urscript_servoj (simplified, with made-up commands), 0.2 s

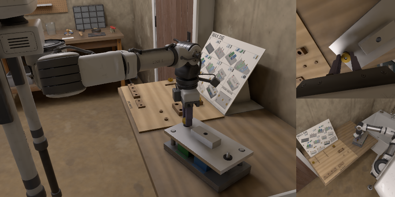R joints 88 106 -90 110 105 -84 34, 640 -248 102, 2 -1 -100, -23 -97 0, 27. Torso joints 608. Base. Camera 305 -868 519, 28 86 -43, 94 -33 -5
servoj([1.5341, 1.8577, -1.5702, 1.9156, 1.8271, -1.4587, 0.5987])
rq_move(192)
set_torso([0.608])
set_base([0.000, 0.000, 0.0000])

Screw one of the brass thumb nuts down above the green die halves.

servoj([1.5387, 1.8950, -1.6017, 1.9175, 1.8643, -1.4296, 1.1414])
rq_move(253)
set_base([0.000, 0.000, 0.0004])
